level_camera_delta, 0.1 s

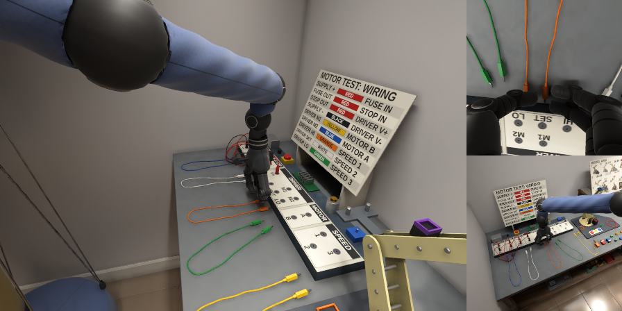R 82 501 659, 4 100 -6, -25 7 97, 19, tips 0 -22 158, 15 20 160, -15 20 160. Base. Camera 538, 0 47 88, 100 0 0

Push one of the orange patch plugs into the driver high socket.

R495520499500500500501i500500500m500500500 B500500500
